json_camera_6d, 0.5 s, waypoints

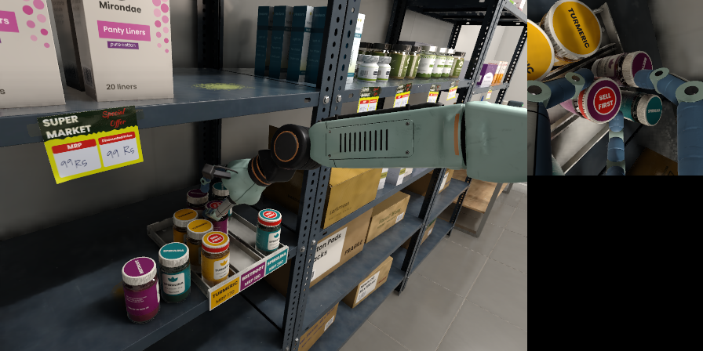R -109 55 654, -67 40 62, 22 -69 69, 51, tips 0 -33 148, 27 15 147, -31 19 147. Base. Camera 1295, 8 -91 -40
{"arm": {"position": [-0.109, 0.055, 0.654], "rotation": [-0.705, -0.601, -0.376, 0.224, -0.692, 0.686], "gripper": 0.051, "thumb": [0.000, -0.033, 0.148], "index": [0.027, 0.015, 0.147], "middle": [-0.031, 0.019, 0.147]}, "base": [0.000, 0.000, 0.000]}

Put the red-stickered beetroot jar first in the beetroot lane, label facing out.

{"arm": {"position": [-0.096, 0.046, 0.640], "rotation": [-0.716, -0.655, -0.242, 0.388, -0.661, 0.642], "gripper": 0.032, "thumb": [0.000, -0.026, 0.145], "index": [0.022, 0.013, 0.145], "middle": [-0.023, 0.012, 0.144]}, "base": [0.000, 0.000, 0.000]}
